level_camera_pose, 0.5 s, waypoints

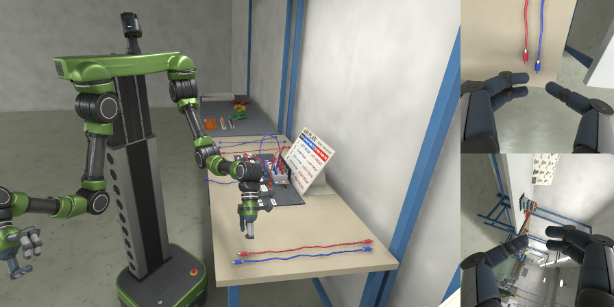R -505 523 496, 87 16 -46, 32 -91 28, 24, tips 0 -21 130, 12 20 130, -12 20 131. L 59 665 764, -7 100 2, 12 3 -99, 23, tips 0 21 129, 12 -20 131, -12 -20 131. Base. Camera 804, 0 40 91, 100 0 0
R374631374587516454532409528024t500500500i500500500m500500500 L515666441493600502512503401023t500500500i500500500m500500500 B500500500

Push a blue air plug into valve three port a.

Rt500500499 L515684441496600502513503401024
